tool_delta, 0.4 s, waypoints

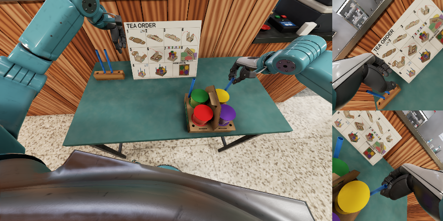R 304 356 373, 3 100 7, -11 -7 99, 6, tips 15 35 125, 24 57 126, 6 55 125. L -205 289 506, -2 100 1, -6 0 -100, 26, tips 15 -26 125, 24 -67 126, 7 -67 125. Base. Camera 533, 0 86 51, 100 0 0

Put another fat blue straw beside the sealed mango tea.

R500500500500500500497t500501499i499497499m500500500 L359451525499502448499t500500500i500500500m500500500 B500500500
